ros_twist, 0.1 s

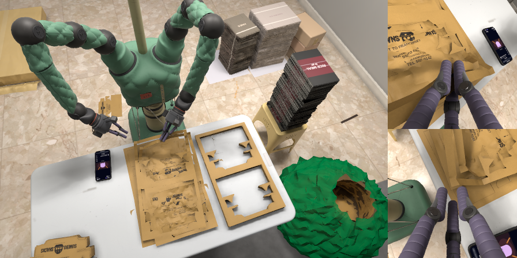R 421 -203 881, 31 65 -70, 93 -3 38, 16. L 497 -26 878, 53 -68 -50, -17 -67 73, 5. Camera 1064 -86 1989, -45 18 -87, 30 95 4

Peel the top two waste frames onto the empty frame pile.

right_twist: {linear: {x: -0.058, y: 0.057, z: -0.051}, angular: {x: -0.29, y: -0.66, z: 0.05}}
right_gripper: {position: 0.015}
left_twist: {linear: {x: 0.044, y: -0.001, z: 0.071}, angular: {x: 0.00, y: 0.00, z: 0.00}}
left_gripper: {position: 0.000}
